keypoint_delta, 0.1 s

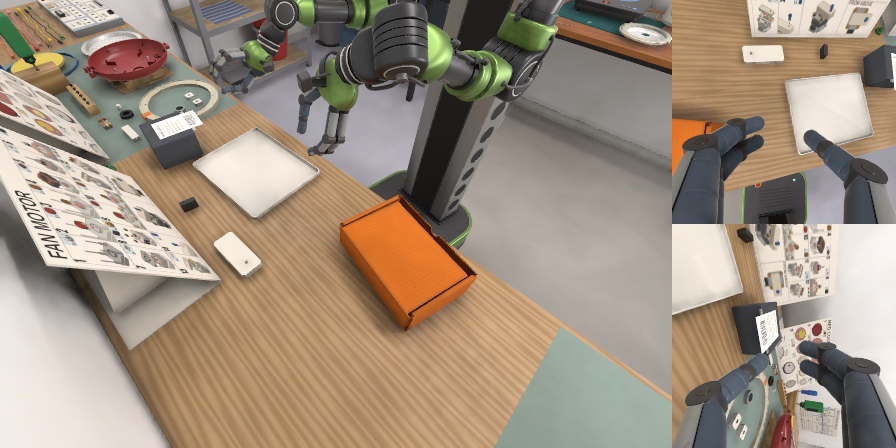R -299 443 795, -78 24 -58, -20 -97 -14, 33, tips 0 -25 145, 12 25 146, -12 24 146. L -47 383 488, -44 89 -9, -51 -17 84, 43, tips 0 30 145, 12 -29 147, -12 -29 147. Base. Camera 1391, 1 80 59, 100 -1 0

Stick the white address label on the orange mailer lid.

R468551477501504502499496500t500500500i500500500m500500500 L500500500497499504502501496t500500500i500500500m500500500 B500500500
